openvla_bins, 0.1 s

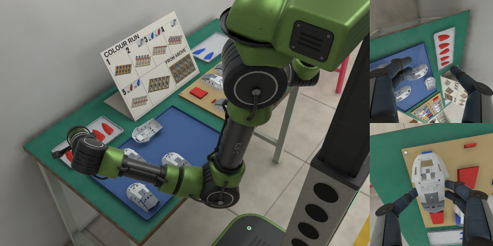R 434 -323 1711, 0 71 71, -68 52 -52, 49, tips 0 -33 145, 12 33 147, -12 33 147. L -309 84 1147, -17 28 94, -46 -87 17, 75, tips 0 47 145, 12 -46 147, -12 -46 146. Base. Camera 1050, 0 -71 -70

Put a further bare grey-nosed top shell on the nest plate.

128 130 130 128 128 128 68 128 128 128 128 128 128 128 128 128 128 128 128 128 128 128 154 128 128 128 128 128 128 128 128 128 128 128 128
